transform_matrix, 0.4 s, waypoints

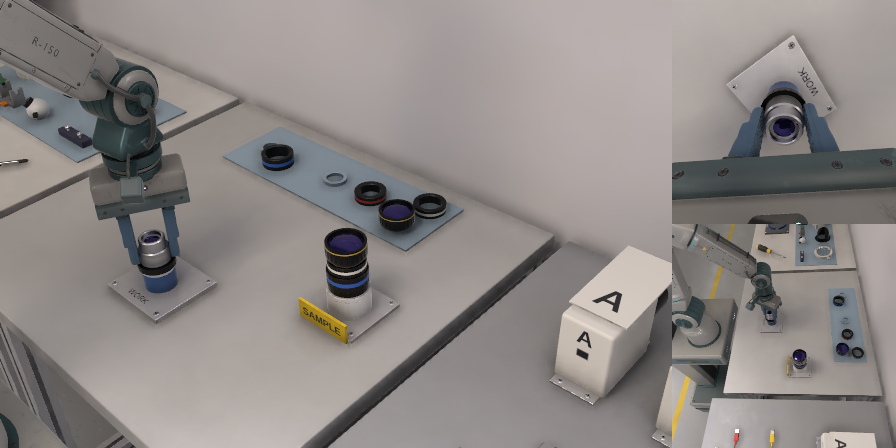R 389 36 64, 0 0 -100, -87 49 1, 40. Camera -23 -741 683, 56 59 -58, 70 -72 -6
matrix: -0.487 -0.874 -0.004 0.389 -0.874 0.487 0.005 0.036 -0.002 0.006 -1.000 0.064; gripper: 0.040

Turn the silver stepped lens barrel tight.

matrix: -0.551 -0.834 -0.004 0.389 -0.834 0.551 0.005 0.036 -0.002 0.006 -1.000 0.064; gripper: 0.034
